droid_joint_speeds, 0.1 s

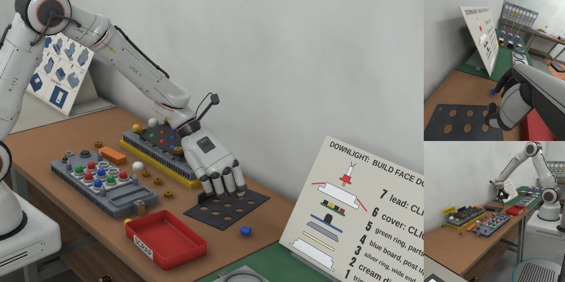R joints 12 23 113 -74 51 130, 610 -253 91, 32 -7 -94, -21 -98 0, 18, tips 24 38 154, 24 93 156, 9 62 104, -14 57 93, -30 56 84. Torso joints 502. Base. Camera -459 -1275 909, 64 65 -41, 72 -69 1

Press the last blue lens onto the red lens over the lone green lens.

[-0.04, 0.19, -0.21, 0.03, 0.47, 0.37, 0.87, 0.000, 0.000, 0.000, 0.000, 0.012, 0.002, 0.000, 0.000, 0.000, 0.000, 0.000, 0.000, 0.000, 0.000, 0.000, 0.000, 0.000, 0.000, 0.00]
